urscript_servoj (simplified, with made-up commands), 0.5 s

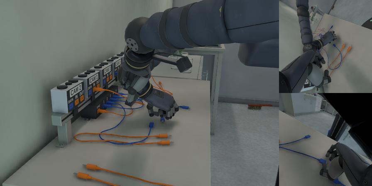R joints 66 -17 -99 52 99 -110 -113, 367 62 15, 3 -35 -94, -97 -22 5, 12, tips 18 28 107, 17 66 108, 6 44 74, -10 40 66, -21 39 60. L joints 58 91 -72 123 111 -44 -76, 407 306 148, 34 2 -94, -5 100 0, 12, tips 17 -28 107, 18 -66 108, 6 -44 74, -10 -40 66, -22 -39 60. Torso joints 725. Base. Camera 198 952 397, 26 -91 -31, -96 -28 1
right: servoj([1.1497, -0.2894, -1.7292, 0.9015, 1.7244, -1.9269, -1.9662])
right: rq_move(224)
right: set_thumb([0.018, 0.028, 0.107])
right: set_index([0.017, 0.066, 0.108])
right: set_middle([0.006, 0.044, 0.074])
right: set_ring([-0.010, 0.040, 0.066])
right: set_little([-0.021, 0.039, 0.060])
left: servoj([1.0152, 1.5879, -1.2597, 2.1467, 1.9382, -0.7752, -1.3189])
left: rq_move(223)
left: set_thumb([0.017, -0.028, 0.107])
left: set_index([0.018, -0.066, 0.108])
left: set_middle([0.006, -0.044, 0.074])
left: set_ring([-0.010, -0.040, 0.066])
left: set_little([-0.022, -0.039, 0.060])
set_torso([0.725])
set_base([0.000, 0.000, 0.0000])

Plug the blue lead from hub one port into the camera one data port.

right: servoj([1.1095, -0.3133, -1.7528, 0.8258, 1.6885, -1.9020, -2.0189])
right: set_little([-0.021, 0.039, 0.059])
left: servoj([1.0152, 1.5857, -1.2597, 2.1435, 1.9388, -0.7767, -1.3196])
left: rq_move(224)
left: set_ring([-0.010, -0.041, 0.066])
left: set_little([-0.021, -0.039, 0.060])
set_base([0.000, 0.000, -0.0004])
